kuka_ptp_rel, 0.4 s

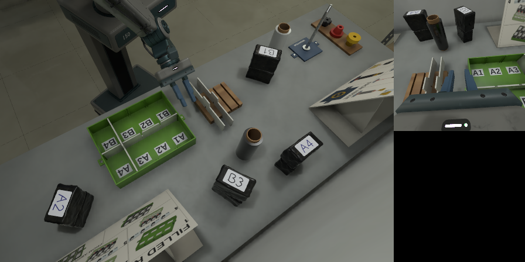R joints 55 51 42 141 15 -58 143, 520 -137 116, 76 -24 -61, -30 -95 0, 24. Torso joints 564. Camera 792 -460 741, -26 37 -89, 78 62 3

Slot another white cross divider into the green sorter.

PTP_REL {A1 -8.82, A2 1.39, A3 3.18, A4 0.83, A5 9.18, A6 -6.92, A7 0.37}
